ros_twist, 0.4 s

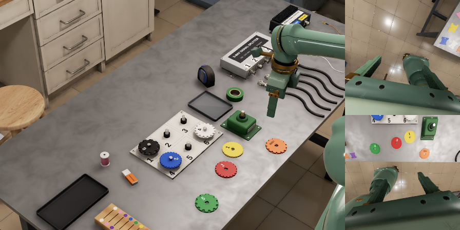R 399 -394 1105, 1 2 -100, 8 -100 -1, 80. L 420 331 991, 0 0 -100, 0 -100 0, 110. Camera 58 810 2121, 36 -66 -66, -87 -50 2

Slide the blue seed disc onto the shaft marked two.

right_twist: {linear: {x: 0.258, y: 0.097, z: -0.027}, angular: {x: 0.15, y: -0.19, z: 0.93}}
right_gripper: {position: 0.080}
left_twist: {linear: {x: 0.000, y: 0.000, z: 0.000}, angular: {x: 0.00, y: 0.00, z: 0.00}}
left_gripper: {position: 0.110}
